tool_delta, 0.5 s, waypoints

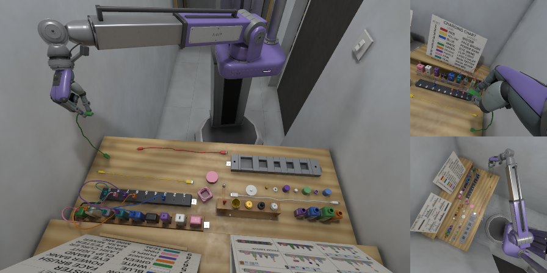R -404 496 436, 27 96 -8, -28 0 -96, 0, tips 15 41 122, 15 65 123, 7 33 70, -8 29 64, -17 31 56. Base. Camera 891, -2 83 55, 100 2 0

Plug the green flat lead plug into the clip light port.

R501500500500500500500t500508497i501492499m500500499r499500499l500500500 B500500500
